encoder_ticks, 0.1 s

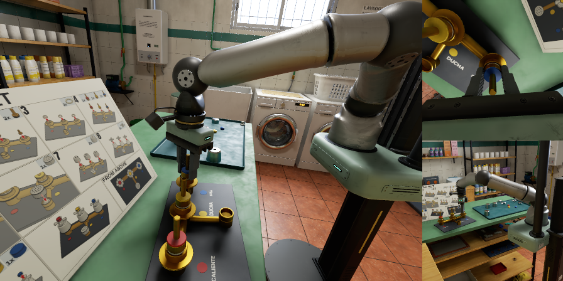R joints -57 65 -64 81 60 71 119, 607 230 943, 0 0 -100, 75 -67 0, 29. Torso joints 573. Base. Camera 578 654 1210, -5 -92 -39, -100 2 8
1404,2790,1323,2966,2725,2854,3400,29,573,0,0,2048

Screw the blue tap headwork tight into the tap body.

1396,2808,1297,2965,2752,2871,3532,0,573,0,0,2048
